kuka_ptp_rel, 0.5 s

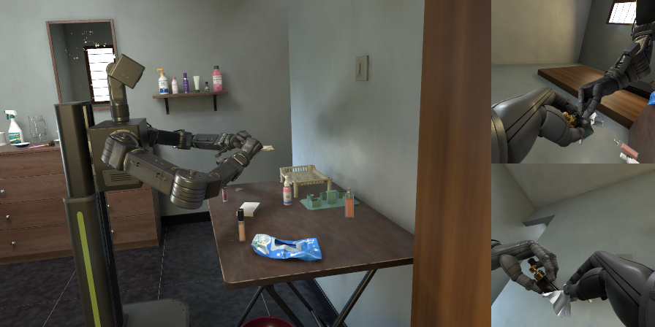R joints 66 48 -80 114 -68 -26 154, 549 -8 986, 51 81 -29, 39 9 92, 0, tips 13 34 105, 14 45 106, 5 36 58, -8 35 51, -18 34 46. L joints 65 54 -72 113 31 9 24, 534 36 984, 59 -69 -42, 5 55 -84, 14, tips 13 -24 104, 20 -50 106, 6 -51 105, -9 -36 47, -18 -35 43. Torso joints 591. Base. Camera 297 -1436 1252, 14 97 -22, 99 -16 -6

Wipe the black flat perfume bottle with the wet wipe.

R: PTP_REL {A1 0.80, A2 -1.95, A3 -0.44, A4 0.46, A5 5.22, A6 -2.13, A7 -4.19}
L: PTP_REL {A1 0.74, A2 0.27, A3 -1.87, A4 -1.55, A5 -9.18, A6 6.83, A7 -7.80}
L: GRIP(0.0)
L: SET_middle({middle_x -0.1, middle_y -0.4, middle_z 0.9})
